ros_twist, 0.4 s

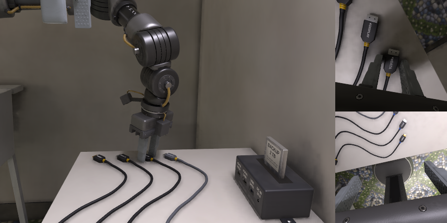R 450 -82 335, 0 0 -100, 0 -100 0, 110. L 539 238 15, -14 14 -98, 70 72 0, 31. Camera 531 -411 310, 9 96 -26, 100 -9 1

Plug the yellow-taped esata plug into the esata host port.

right_twist: {linear: {x: 0.000, y: 0.000, z: 0.000}, angular: {x: 0.00, y: 0.00, z: 0.00}}
right_gripper: {position: 0.110}
left_twist: {linear: {x: 0.001, y: -0.001, z: 0.004}, angular: {x: 0.01, y: 0.01, z: -0.01}}
left_gripper: {position: 0.000}
